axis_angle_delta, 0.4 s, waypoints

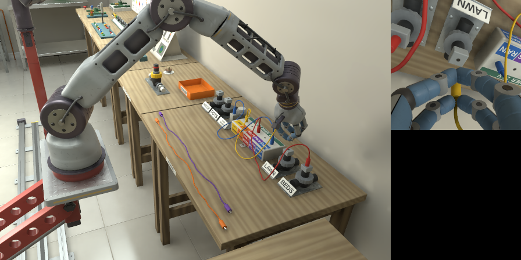R 943 -181 1009, 37 17 -91, -42 91 -1, 0, tips 18 -3 145, 18 5 146, -18 8 147, -18 -8 147. Base. Camera 240 -952 1602, 35 78 -51, 92 -40 2

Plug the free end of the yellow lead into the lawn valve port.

position: -0.6 0.1 -2.1; thumb: 0.0 3.2 -2.4; index: 0.0 -4.5 -4.0; middle: 0.0 -4.9 -4.2; ring: 0.0 4.8 -4.1
base: 0.0 0.0 0.0
